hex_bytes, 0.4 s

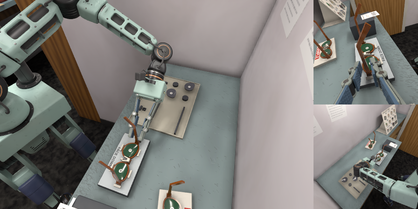R -67 509 307, -29 50 -82, -94 0 34, 22. Camera 1460, 0 77 64, 100 1 0

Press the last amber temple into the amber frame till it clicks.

81F7FC6508008008008FE
